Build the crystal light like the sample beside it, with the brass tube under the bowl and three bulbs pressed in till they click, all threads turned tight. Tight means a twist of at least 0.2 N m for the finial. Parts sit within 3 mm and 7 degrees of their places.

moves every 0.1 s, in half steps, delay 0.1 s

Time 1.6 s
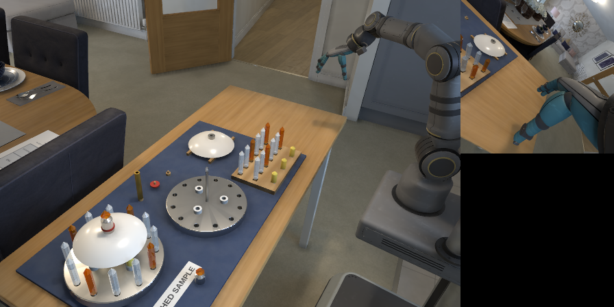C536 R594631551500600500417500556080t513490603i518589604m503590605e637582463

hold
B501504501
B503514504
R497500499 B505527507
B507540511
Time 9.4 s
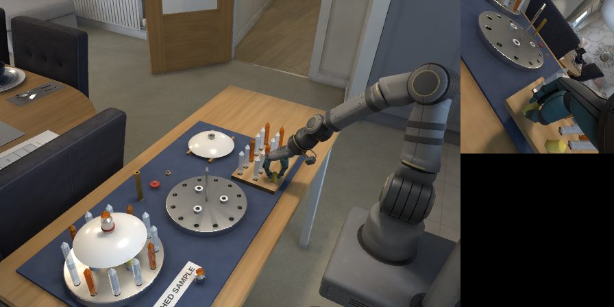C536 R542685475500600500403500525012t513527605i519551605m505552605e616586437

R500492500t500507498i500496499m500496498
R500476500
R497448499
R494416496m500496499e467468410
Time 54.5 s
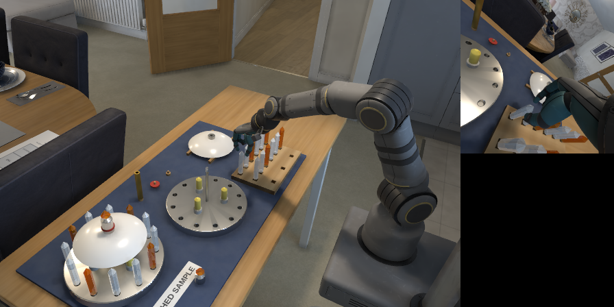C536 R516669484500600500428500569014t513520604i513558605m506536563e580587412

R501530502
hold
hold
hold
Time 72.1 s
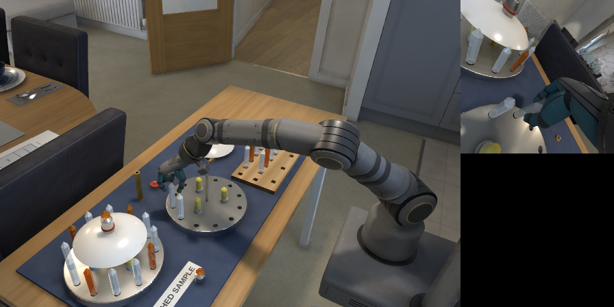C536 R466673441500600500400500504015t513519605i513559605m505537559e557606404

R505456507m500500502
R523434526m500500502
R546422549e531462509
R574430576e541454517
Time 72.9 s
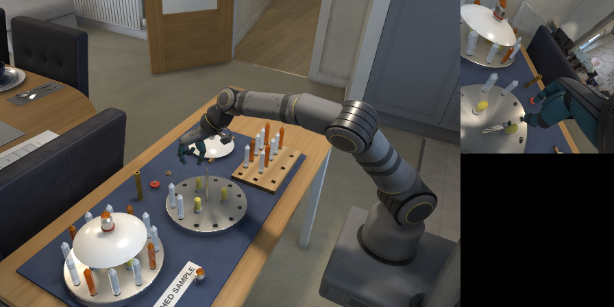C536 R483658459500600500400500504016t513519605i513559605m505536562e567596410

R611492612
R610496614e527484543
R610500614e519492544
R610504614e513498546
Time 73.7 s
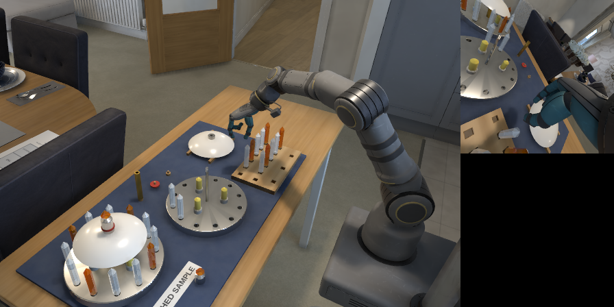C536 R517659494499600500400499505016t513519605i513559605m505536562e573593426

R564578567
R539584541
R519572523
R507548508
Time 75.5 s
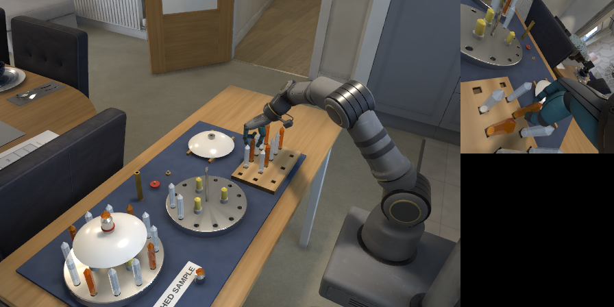C536 R526674502500600500400500505008t513525605i513554606m505536562e571598434

Rt500505500i500494500
Rt500502499i500497499
Rt500506498i501494498m500500499
Rt501509497i502491497m500500497
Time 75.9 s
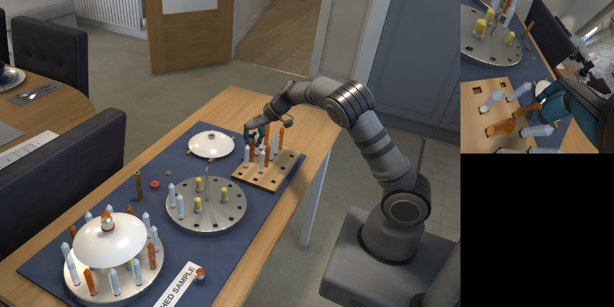C536 R526674502500600500400500505006t513526605i513552606m505536562e571598434

R500490500
R500472500i501491497m500500497
R500442500500498500500m500500497e508488486
R499408498500494500500e514480482
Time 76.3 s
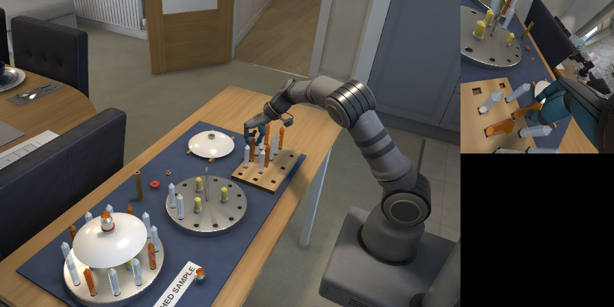C536 R526671502500600500400500505005t513526604i513551605m506537558e571597433

R496382491500490500500e522474479
R494362479500488500500m500500497e529470476
R489370455500486500500e533466464
R480396420500484500500
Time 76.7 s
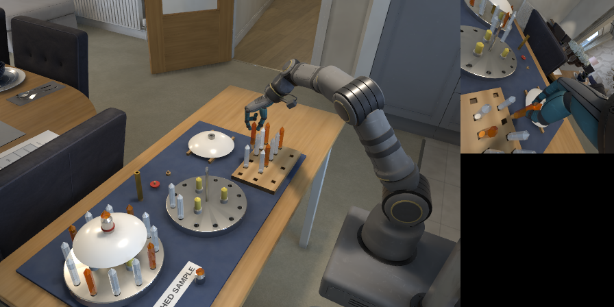C536 R525652499500600501400500499005t513526604i513551605m506537555e575593429

R469432390500482500500m500500498
R461464369500482500500
R454486359499482498500
R449496355497480499500m500501499
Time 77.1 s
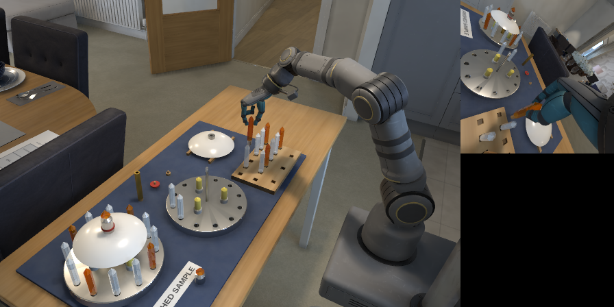C536 R520644484499600501400500491005t513526604i513551605m506537553e581588422

R442500355497480499500
R435500358498480501500
R429500360500480500500
R422502363500480500500e499498470
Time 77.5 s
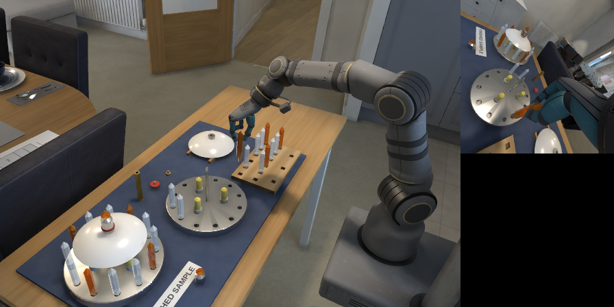C536 R511644462500600500402500481005t513526604i513551605m506538553e589583415

R418508369500480500500e480506469
R413518373500482500500e462512468
R413536379498482501500e451520467
R414556387498482501500
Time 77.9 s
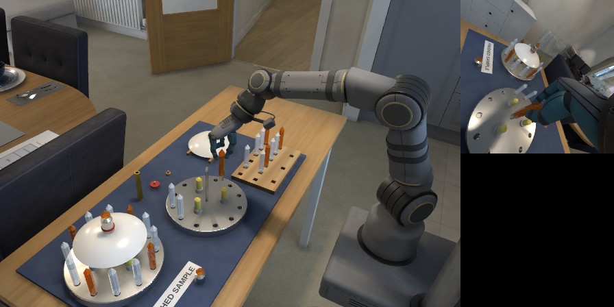C536 R496646439500600501405500470005t513526604i513551605m506538553e586584409

R425580405498484501500
R440602427500486500500
R458604452500488500500
R477592474
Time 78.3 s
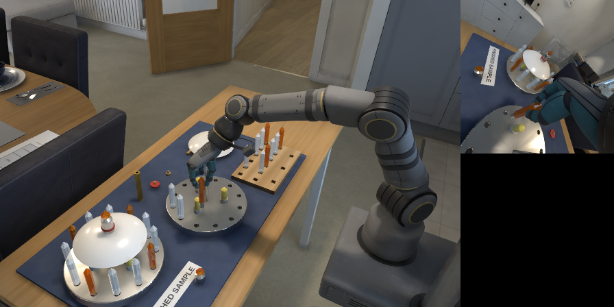C536 R486659426501600501407501462005t513526604i513551605m506538553e576590405

R489566489
R497538497499498503500
hold
hold
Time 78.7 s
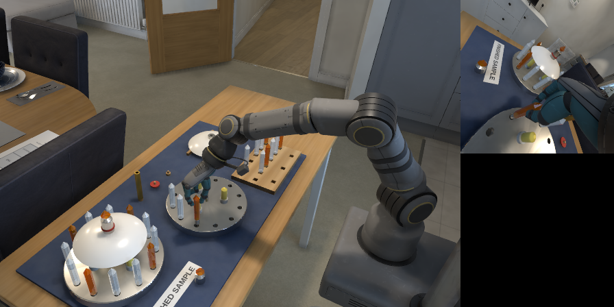C536 R484668424500600500408500460005t513526604i513551605m506538553e572592405

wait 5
R501500502
hold
R500504500
R500508500
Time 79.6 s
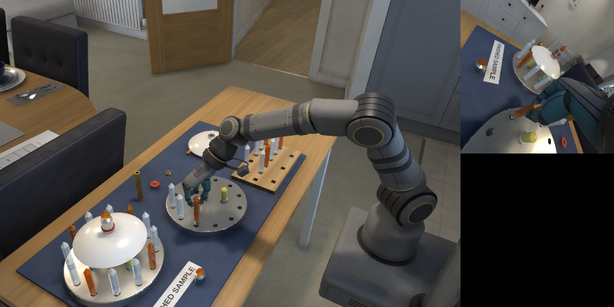C536 R484668424500600500408500460005t513526604i513551605m506538553e572592406

R500510500
R501512502
R501512502
R501512502
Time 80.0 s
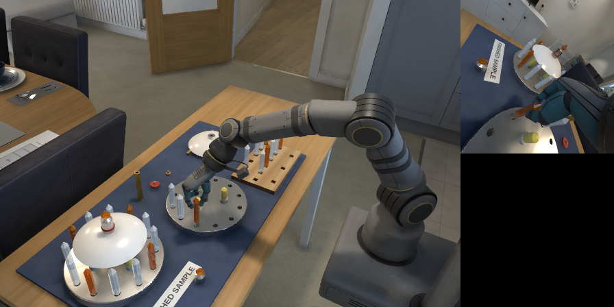C536 R484670424500600500408500460005t513526604i513551605m506538553e572592406

R501512504
R501512504
R501510504
hold
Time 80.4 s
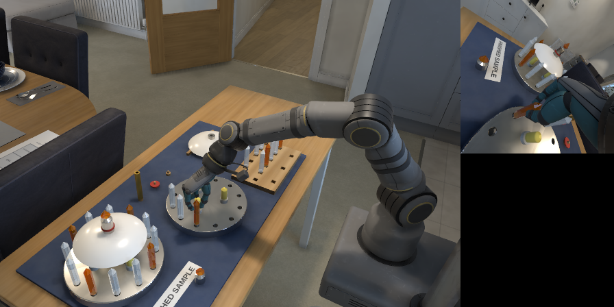C536 R484672424500600500408500460005t513526604i513551605m506538553e571593406

hold
hold
hold
R501500502t500505499i501496499
Rt500501500i500499500
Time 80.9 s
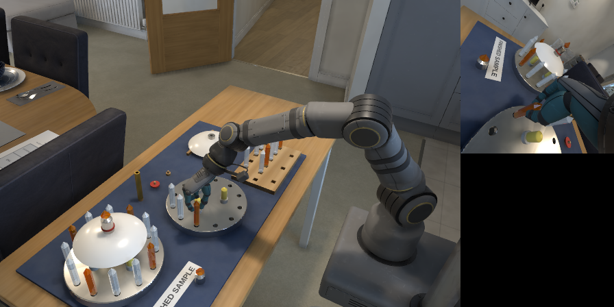C536 R484672424500600500408500460005t513526604i513551605m506538553e571593406

Rt500499500i500501500
Rt500498500i500501500
Rt500498500i500502500
Rt500497500i500503500
Rt500496500i500506500m500499504
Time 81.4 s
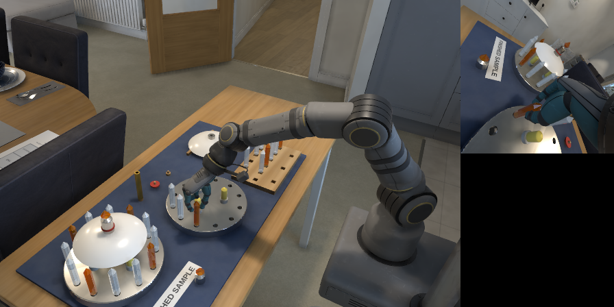C536 R484673424500600500408500460009t513524605i513553606m506538553e571593406

Rm500500505
Rm500500505
Rm500500505
Rm500499504
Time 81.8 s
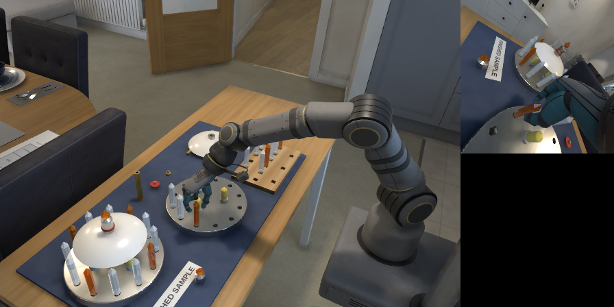C536 R484673424500600500408500460015t513520605i513559606m506537558e571593406

Rm499499503
R501488502m499500502
R501470502
R509446512500504500500e521484494
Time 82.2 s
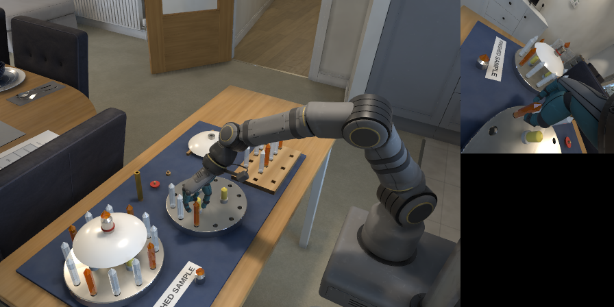C536 R484672424500600500408500460015t513520605i513559606m505536562e571592406

R523424532500508500500
R543418556500516500500
R562430583500522500500
R577448601499526498500
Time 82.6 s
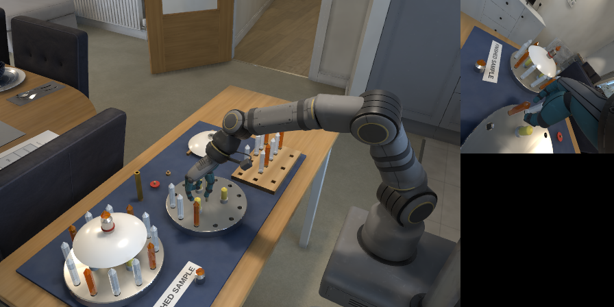C536 R488661429499600500406500465015t513520605i513559606m505537562e578588407

R584464613499528498500
R589476620499530498500
R590484622500534500500
R590492622500534500500
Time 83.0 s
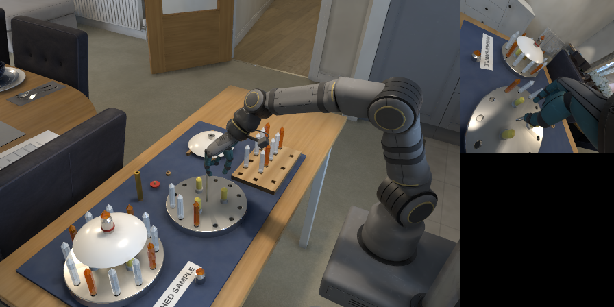C536 R501655446500600500402500479015t513520605i513559606m505537562e587584411

R590496622500534500500e531492518
R590500622500534500500e519496516
R590502622499534498500
R591508621499534498500
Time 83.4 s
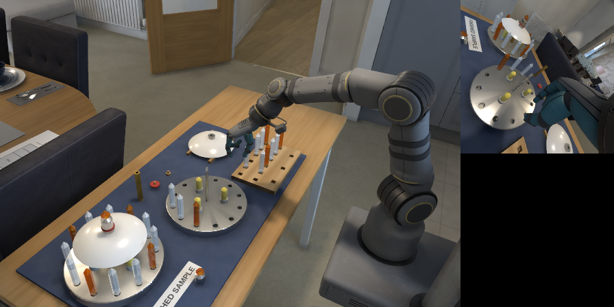C536 R515655465499600500400499498015t513520605i513559606m505537562e591583414

R590512622499534498500
R589522620502532499500
R586532617502530499500
R575552602502524499500
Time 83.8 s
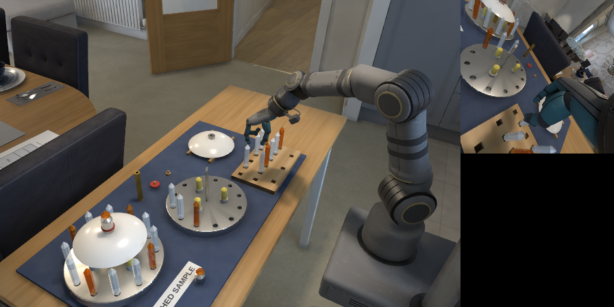C536 R527656481500600500401500513015t513520605i513559606m505537562e590583417

R557578577500518500500e447528540
R536588548500512500500
R518582525
R509560512
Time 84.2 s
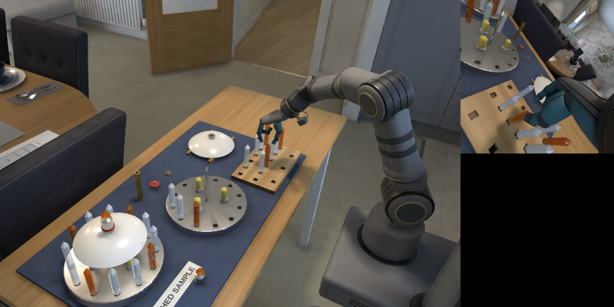C536 R537666495500600500403500524015t513520605i513559606m505537562e582587423

hold
R501516502
hold
hold
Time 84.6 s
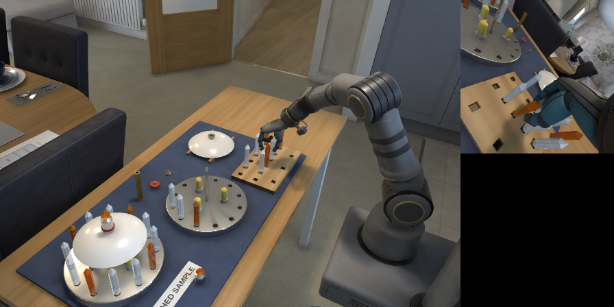C536 R538674496500600500403500526015t513520605i513559606m505537562e579589425

hold
R497500499t500504500i500496500
R495500498t500506500i500494500
Ri500493500
Rt500505500i500493500
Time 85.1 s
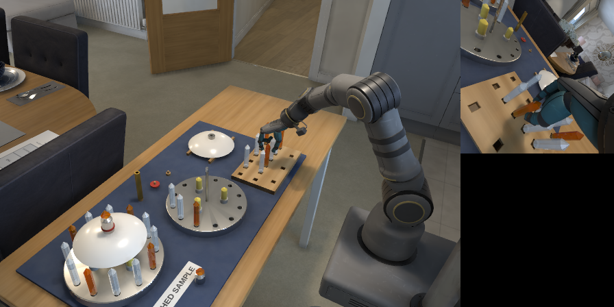C536 R538674496500600500403500526009t513524605i513555606m505537562e579589425

Rt500505500i500493500
R500496500t500502499i500496499
R501484502t501507498i501493497m500500499
R500464500t501509497i502491497m501500497
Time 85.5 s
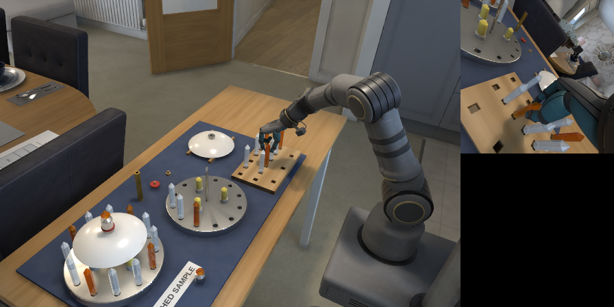C536 R537674496500600500403500526006t512525605i513552606m505537562e579589425

R497432499
R492402497500502500500t501510497i501491497m500500497
R481380490m500500497
R468370482e538478466
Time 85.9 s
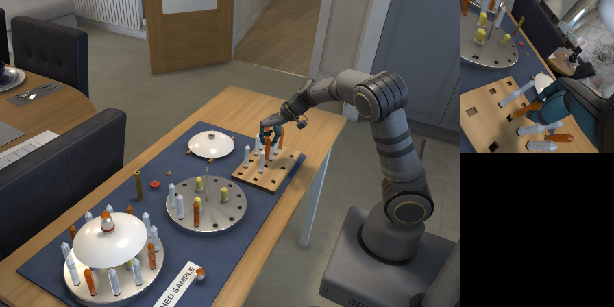C536 R537663495500600500403500526005t513526604i513551606m505537559e585586422

R445378468e528484466
R423396455500502500500m500500497e511492468
R401426444
R385454435500502500500
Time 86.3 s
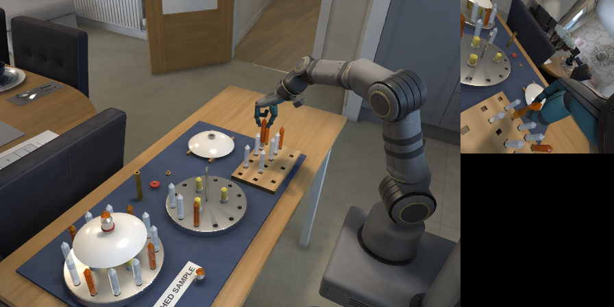C536 R528645490500600500404500527005t513526604i513551606m506537556e587584417

R376478428m500500498
R371492425500502500500
R371498425
R371502425
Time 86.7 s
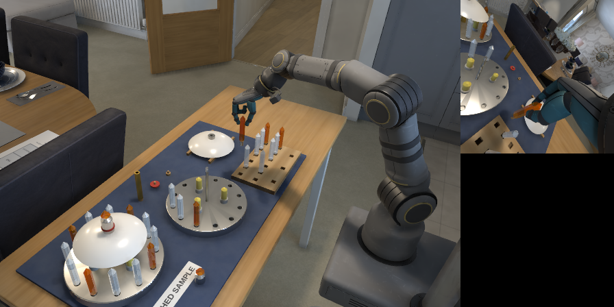C536 R509641480501600500404501528005t513526604i513551606m506537553e581587413

R371508425
R371514425499502503500e428546474
R373526426
R376540428
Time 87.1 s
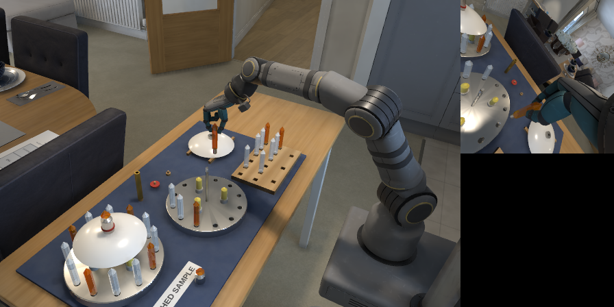C536 R489642468501600500404500529005t513526604i513551606m506537553e570593409

R386560432500502500500
R398578441
R420596454
R442606466
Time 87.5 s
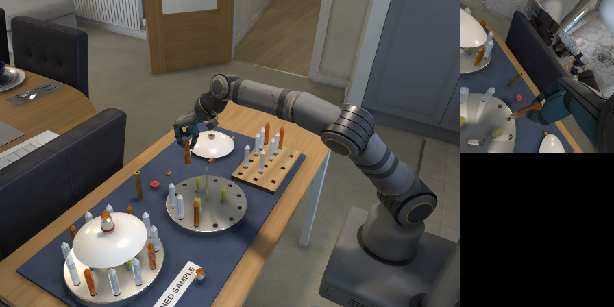C536 R473650459501600500404501529005t513526604i513551606m506537553e562600407

R465596481
R483576489
R495546498
R498524501
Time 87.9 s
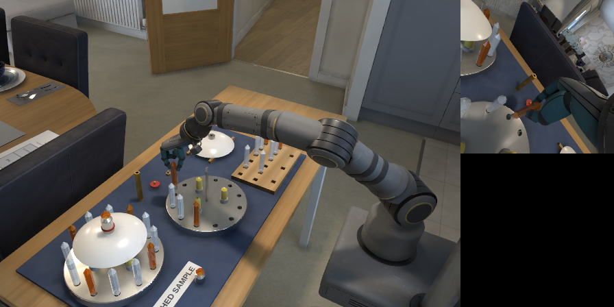C536 R466666454501600500404501530005t513526604i513551606m506537553e556607407

R501510502
hold
hold
hold
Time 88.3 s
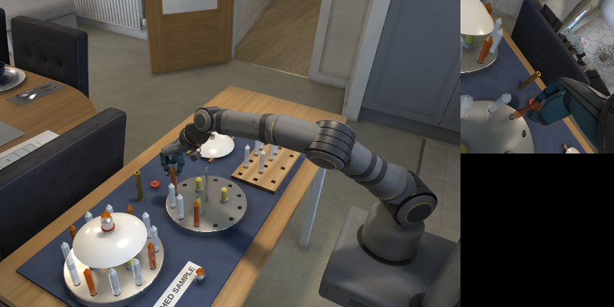C536 R466668454500600500404500530005t513526604i513551606m506537553e556608407

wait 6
R501500504
R501502504
R501506504
R501510502e495508493
R501512502e498506494
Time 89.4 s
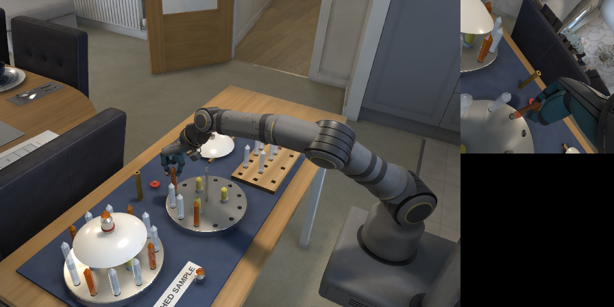C536 R466669455500600500404500530005t513526604i513551606m506537553e556608407

R500512500e496506495
R502512499
R502514499
R503514501
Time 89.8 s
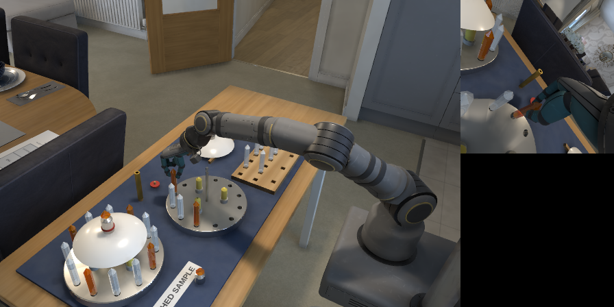C536 R466671455500600500404500530005t513526604i513551606m506537553e555609406

R503510501
R503506501
hold
hold
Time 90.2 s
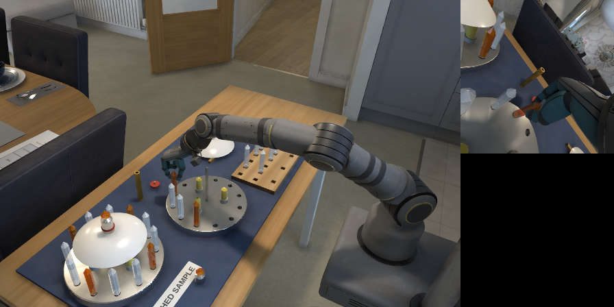C536 R466672455500600500404500530005t513526604i513551606m506537553e555609406

hold
Rt500507498i501493498m500501500
Rt500502499i500498499m500501500
Rt500499500i500501500m500499500
Rt500499500i500501500m500499500
Rt500498500i500502500
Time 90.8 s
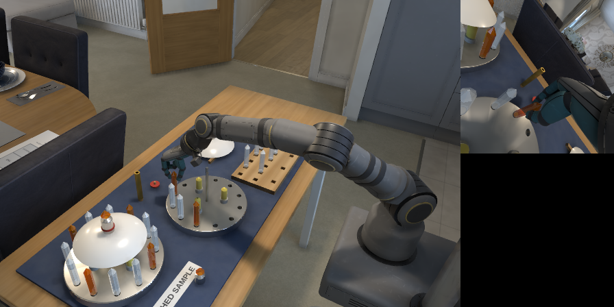C536 R466672455500600500404500530007t512525604i513552606m506537553e555609406

Ri500502500
Rt501495500i500506500m500500501
Rm500500502
Rt500497500m500499506
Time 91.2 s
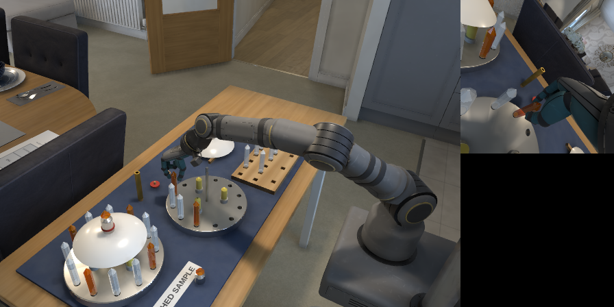C536 R466672455500600500404500530011t512523604i513555606m506537553e555609406

Rm500499506
R501496502m500500505
R501480502m500501504
R504460505500502500500m500500502
